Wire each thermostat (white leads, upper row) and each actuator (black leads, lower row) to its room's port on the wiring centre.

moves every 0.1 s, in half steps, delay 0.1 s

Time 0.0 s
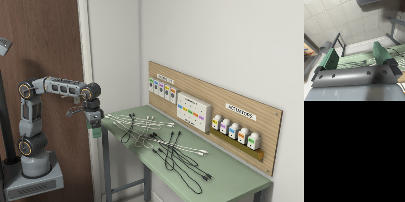C521 R436657567499600500458499591094e358612599

hold
R500496500
R500490500e500490500
R500478500e500476500
R500468500e500464500
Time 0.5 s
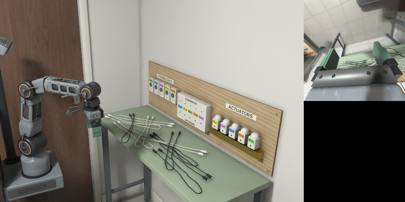C521 R436655567499600500458499591094e358612599

R500458500e500458500
R500450500e500456500
R500444500e502456500
R500450500e502458500
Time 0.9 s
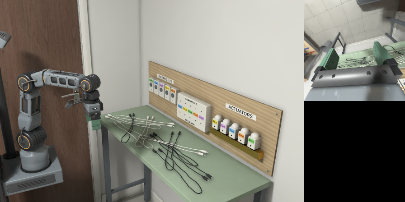C521 R436645567499600500458499591094e358603599

R500456500e500458500
R500462500e500458500
R500460500e500458500
R500456500e500458500
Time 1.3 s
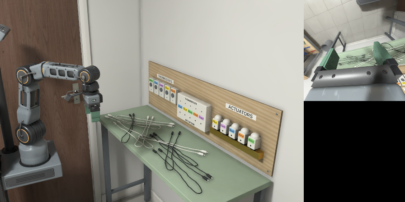C521 R436636567499600500458499591094e358594599

R500458500e500458500
R500462500e500458500
R500460500e500458500
R500456500e500458500
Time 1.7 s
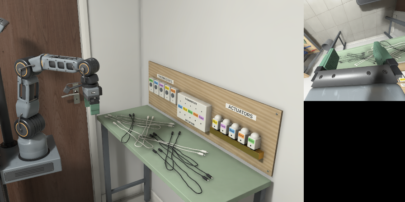C521 R436627567499600500458499591094e358586599

R500458500e500458500
R500460500e500458500
R500458500e500458500
R500458500e500458500
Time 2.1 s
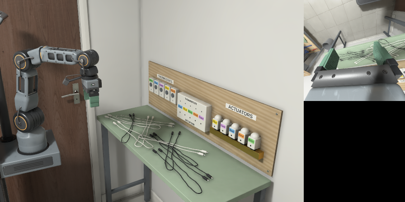C521 R436619567499600500458499591094e358577599

R500460500e500458500
R500460500e500458500
R500458500e500458500
R500460500e500458500
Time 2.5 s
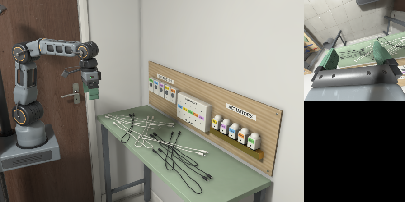C521 R436610567499600500458499591094e358568599

R500468500e500458500
R500480500e500468500
hold
hold
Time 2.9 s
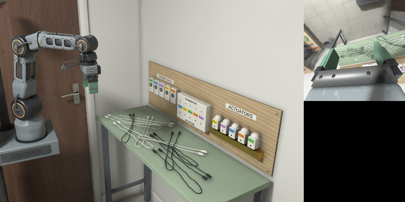C521 R436604567499600500458499591094e358559599

hold
hold
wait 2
B505500497
B514500493
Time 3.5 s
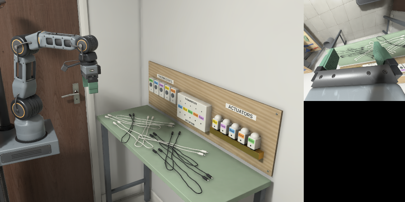C521 R436604567499600500458499591094e358560600

B526500487
B536499482
B545499477
R502500500 B552499473
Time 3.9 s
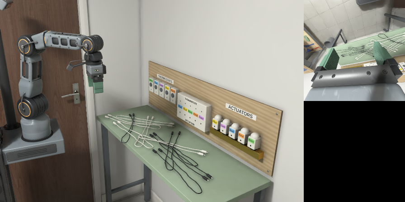C521 R443604568499600500461499592094e367560602

B559498472
B564498468
B568498467
B571498466
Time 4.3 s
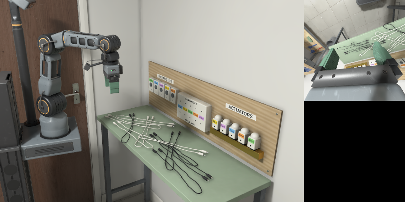C521 R462604567499600500469499595094e389560609

B572498465
B570498465
B566498467
B562498469
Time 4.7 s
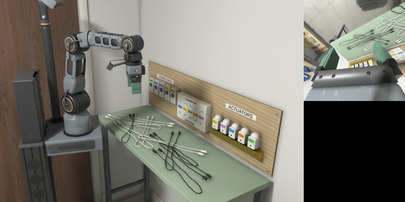C521 R486604566499600501478499598094e417560614

B556498473
B549499477
B540499482
R498498500 B530499486
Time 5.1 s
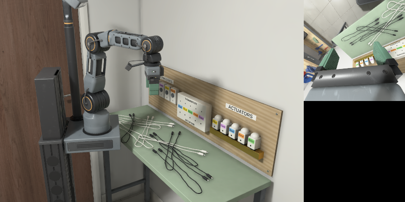C521 R507604562499600501487499599094e444560616

B520499490
B510500496
hold
hold
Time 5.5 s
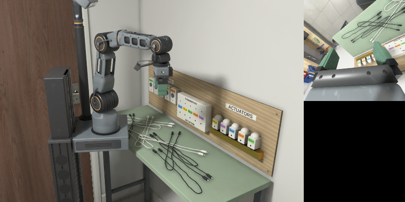C521 R513604561499600501490499599094e450560616

hold
hold
hold
hold
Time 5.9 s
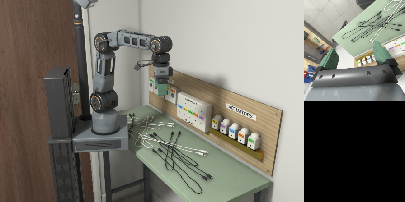C521 R513604561499600501489499599094e449560617

R504514516500494500460
R511532534500488500460
R518550557500482500460
R522562573500478498500
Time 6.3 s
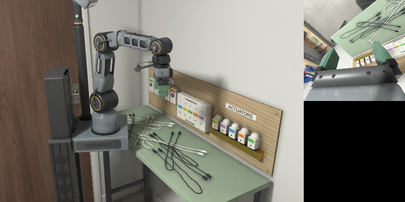C521 R514608565499600500484499599094e448559619

R527574584501474498460
R529580592501470498460
R530584596502468500460
R530584598500468500463
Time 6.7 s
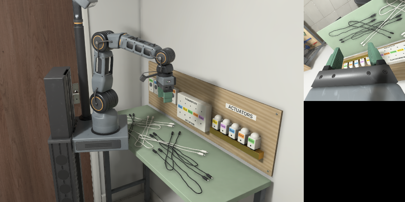C521 R519624583500600501465499594058e445559622

R530586596500470498500
R530586596501470498500
R530584596502470500500
R530584596502468500500
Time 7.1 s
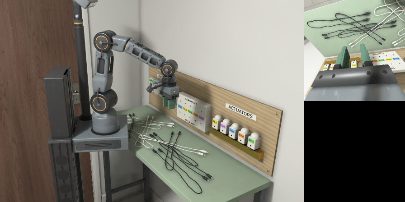C521 R524640601501600500447500585027e448559622

R530586596501468498500
R530586596501470498500
R530584596502470500500
R530584598502468500500
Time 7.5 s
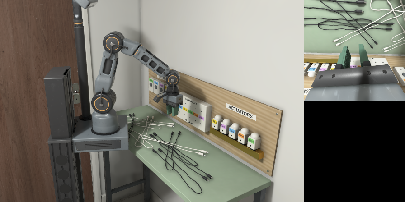C521 R530658621501600501430500571026e459561624

R532586597501468498500
R532586597503470497500
R530586596504470499500
R529582592502470500500
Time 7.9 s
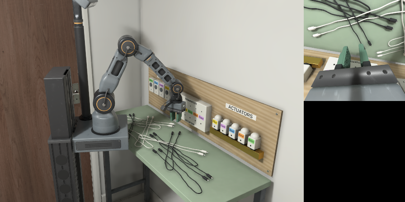C521 R536675641501600502416500554026e475567630

R526572582501474498500
R523560568501478498500
R516542548502484500500
R511526528502490500500
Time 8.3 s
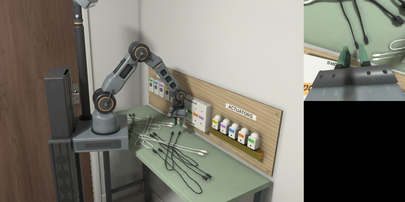C521 R541692659501600503406500535026e489578641

R507512513
hold
hold
R500500500
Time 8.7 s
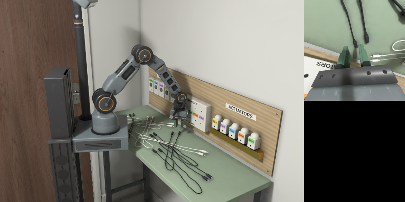C521 R542694662501600504405500532026e490579642

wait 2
R502518500500496500500
R502538500500490500500
R502554500498490500500
R502556500500492500500
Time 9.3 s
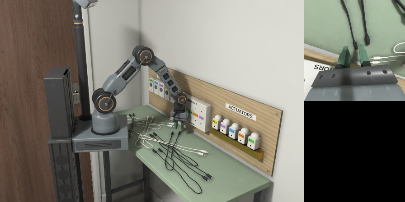C521 R542698662501600504404500529026e493581643

R500546500
R500530500500498500500
R500514500
hold
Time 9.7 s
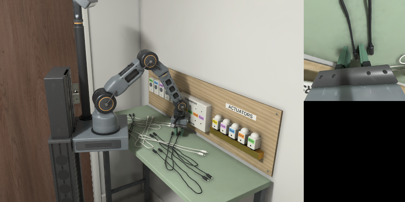C521 R543708662500600503403499526026e498588644

hold
R500500500
hold
hold
hold
R500500500500500500474
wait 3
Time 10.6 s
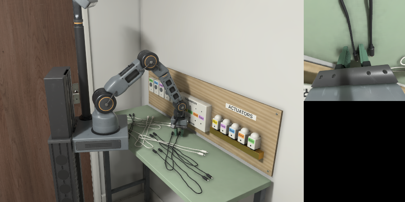C521 R543708662500600503403499526022e498588644

hold
hold
R500488498
R500466498
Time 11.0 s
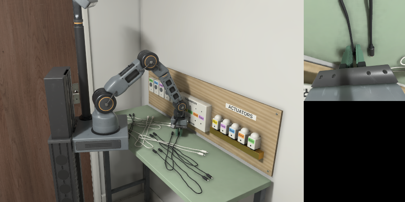C521 R543708662500600503403499526011e498588644

R503438487500504500500
R509416469500508500500
R518414440500516500500
R528426411500526500500
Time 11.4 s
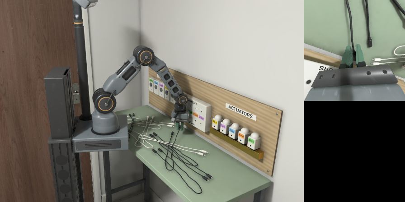C521 R544694657501600503404500529011e492581641

R534442389500534502500
R538448379498538500500
R540452377498538500500
R540452379498536500500
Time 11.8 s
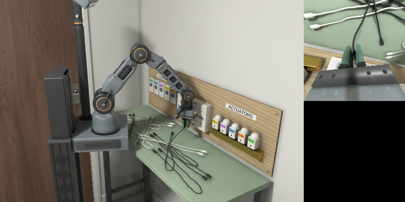C521 R552681631501600503416499555011e488575627

R540452379500536500500
R538452379498536500500
R540454379498538500500
R543458380498538500500
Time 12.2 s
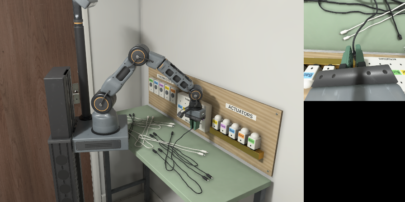C521 R560671606502600503434499575011e489576617

R551476405500532500500
R561506448500522500500
R558526486500512498500
R543530508498506499500
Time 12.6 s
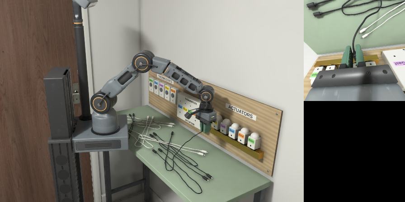C521 R571669593501600502447499585011e494582611

R521518511
R508508508
hold
hold
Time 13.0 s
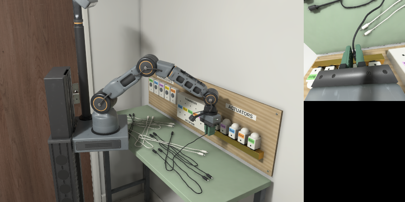C521 R575672594502600501449500586011e499587611

R500500500
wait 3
R517504510
R533508519
R541510525500498502500
R539508525
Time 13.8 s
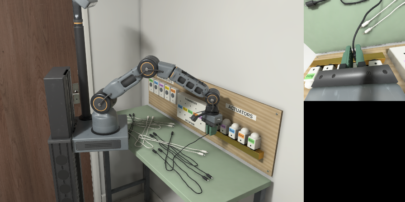C521 R578673596502600501449500586011e501589612

R531504519
R524502513
R517500510
R517500510
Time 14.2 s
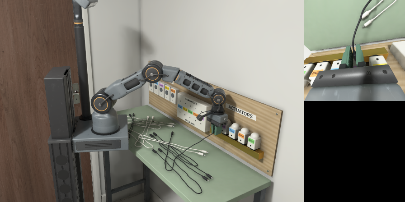C521 R585674600501600502448499585011e506596613

R517500512
R520500514
hold
R515500511
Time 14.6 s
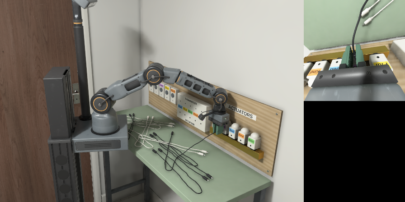C521 R587674601500600501448499585012e508599614

hold
hold
R503498503
R496498499
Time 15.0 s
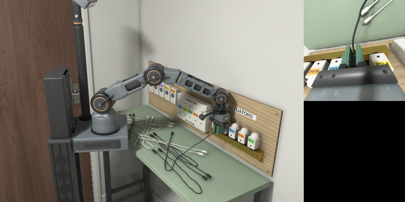C521 R587674602500600501448499586011e508599614

R494498499
R494498499
R496498499
hold
hold
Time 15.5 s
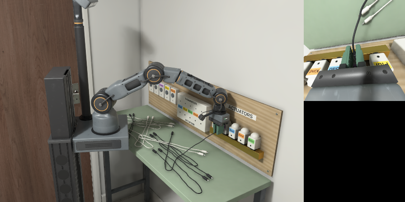C521 R587675602502600501448500586011e507597614

R496498499500500500515
hold
hold
hold
hold
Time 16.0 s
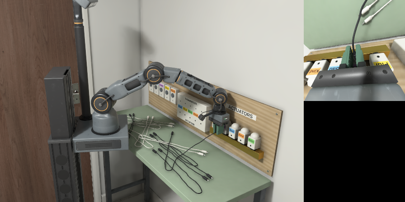C521 R587675602502600501448500586011e507597614

hold
hold
R498500500
hold
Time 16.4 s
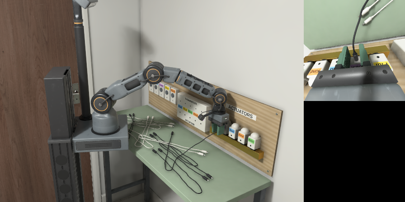C521 R587674601502600501448500586026e507597613

hold
hold
R490480492
R473462484
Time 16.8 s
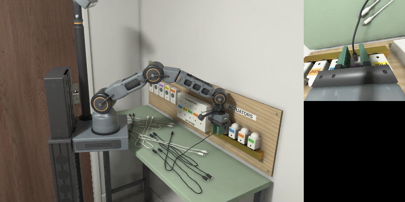C521 R586674601502600501448500586026e506597614

R445450476500496500500
R423458482500492500500
R415486521500480500500
R416520568500470502500
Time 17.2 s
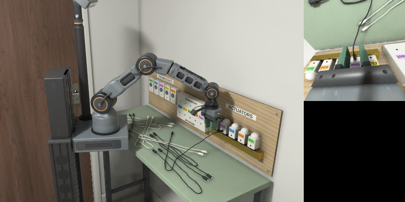C521 R574665598502600502445500583026e498585613

R426542601500464502500
R434548607500462500500
R434550607500462500500
R434550607500462502500
